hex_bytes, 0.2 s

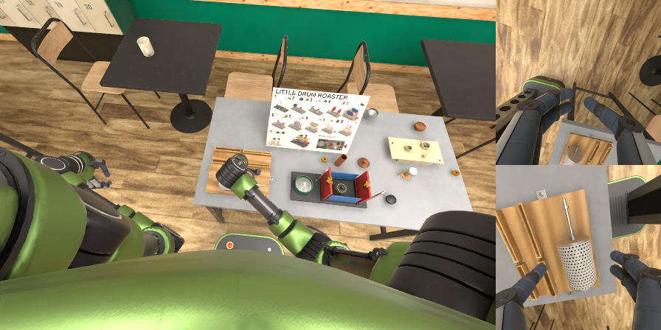R -33 821 307, 1 100 0, -22 0 -97, 93, tips 0 -56 146, 12 54 146, -12 54 147. L -527 725 267, 0 100 0, -9 0 100, 15, tips 0 17 145, 12 -16 147, -12 -16 147. Base. Camera 957, 0 91 41, 100 0 0

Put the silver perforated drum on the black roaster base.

7917E98CD7F980779D418800800800800800800800800800804802802800800800E12800800800800800800800800800800800800
